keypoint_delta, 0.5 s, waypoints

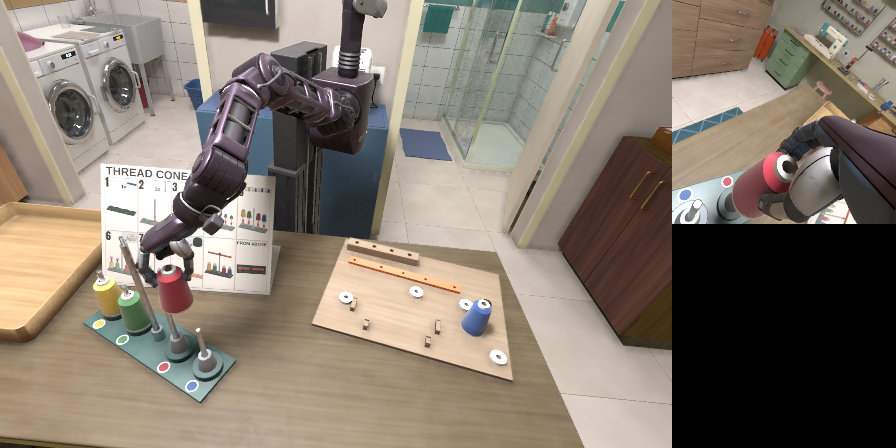R -246 447 408, 3 99 -14, -98 0 -21, 35, tips 13 15 105, 20 63 105, 5 62 105, -9 36 47, -18 35 43. Base. Camera 1516, 5 61 79, 100 -7 0

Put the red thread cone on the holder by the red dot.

R478510494485500496514500504t502519496i499490498m500491497r500500500l501499501 B500500500
